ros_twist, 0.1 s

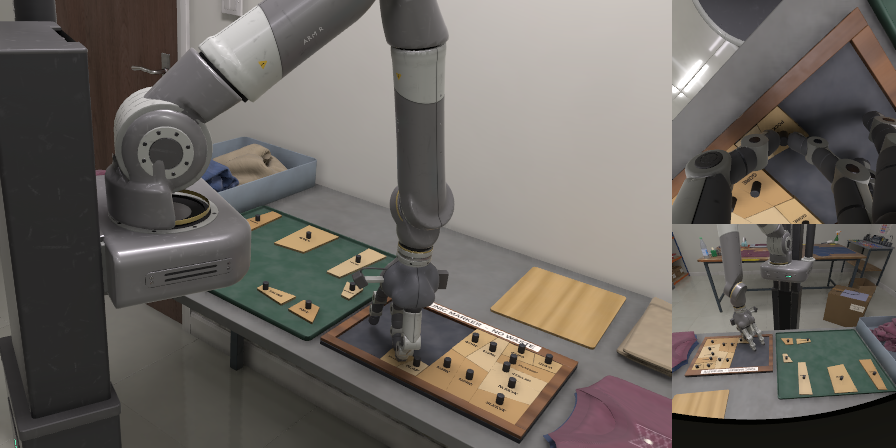R 469 -54 39, 0 2 -100, 39 92 2, 7, tips 0 -17 175, 30 95 176, 0 14 178, -30 95 176. Base. Camera -195 -849 713, 49 77 -40, 86 -51 8

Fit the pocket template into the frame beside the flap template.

twist: {linear: {x: 0.000, y: 0.000, z: 0.000}, angular: {x: 0.00, y: 0.00, z: 0.00}}
gripper: {position: 0.011}
thumb: {thumb_x: 0.000, thumb_y: -0.087, thumb_z: 0.021}
index: {index_x: 0.000, index_y: 0.000, index_z: 0.000}
middle: {middle_x: 0.000, middle_y: 0.110, middle_z: 0.034}
ring: {ring_x: 0.000, ring_y: 0.000, ring_z: 0.000}
cmd_vel: {linear: {x: 0.000, y: 0.000}, angular: {z: 0.00}}
